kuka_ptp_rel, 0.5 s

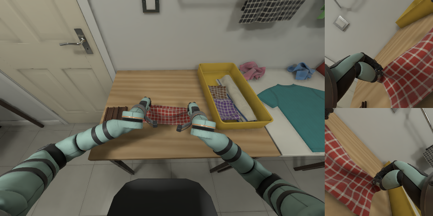R joints 22 28 -36 123 13 -95 82, 483 -139 53, 37 -3 -93, 92 -6 38, 0, tips 15 38 103, 18 47 105, 4 42 103. L joints 40 34 -51 115 21 -87 89, 513 72 54, 37 -6 -93, -92 13 -37, 0, tips 11 -41 101, 18 -47 105, 3 -46 104. Torso joints 235. Base. Head 0 46. Camera 142 0 550, 59 0 -81, 0 -100 0

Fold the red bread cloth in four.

R: PTP_REL {A1 -0.10, A2 0.16, A3 -0.36, A4 -0.76, A5 -0.70, A6 1.05, A7 0.17}
L: PTP_REL {A1 -0.09, A2 -0.03, A3 -0.42, A4 -0.77, A5 -0.77, A6 0.97, A7 0.08}
